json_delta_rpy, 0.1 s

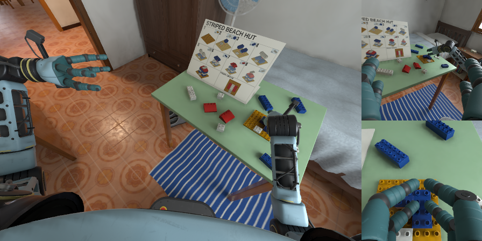R 514 -364 781, 61 -46 -64, -60 -80 0, 5, tips 19 -10 131, 19 10 131, -19 12 133, -19 -11 132. L 433 281 1029, 29 -95 -13, -93 -31 21, 112, tips 19 66 131, 19 -66 131, -19 -66 131, -19 66 131. Base. Camera 125 9 1260, 58 7 -82, 12 -99 0

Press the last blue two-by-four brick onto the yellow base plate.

{"right": {"position": {"x": -0.3, "y": 0.1, "z": 0.2}}, "left": {"position": {"x": -0.4, "y": 0.1, "z": 0.1}}}
